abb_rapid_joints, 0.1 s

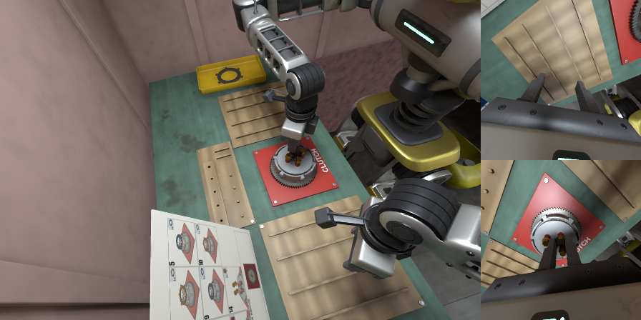R joints 83 20 -96 118 -100 86 -41, 311 -18 96, 0 0 -100, -65 -76 0, 18. L joints 106 75 -115 134 -93 81 -164, 309 273 127, 0 0 -100, -67 -74 0, 60. Torso joints 467. Base. Camera 505 312 599, -7 -54 -84, -96 26 -9
T_ROB_R: MoveAbsJ [83.1,19.8,-95.8,117.9,-99.6,86.1,-40.8], vmax, fine, tool0;
T_ROB_R: g_MoveTo 18.1;
T_ROB_L: MoveAbsJ [106.2,74.9,-114.7,134.0,-93.3,80.5,-163.6], vmax, fine, tool0;
T_ROB_L: g_MoveTo 59.7;
Set_torso [466.8];
Set_base [0.0,0.0,0.0];

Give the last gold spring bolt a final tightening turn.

T_ROB_R: MoveAbsJ [83.8,19.7,-96.9,117.6,-99.2,85.0,-61.8], vmax, fine, tool0;
Set_base [0.1,0.0,0.0];
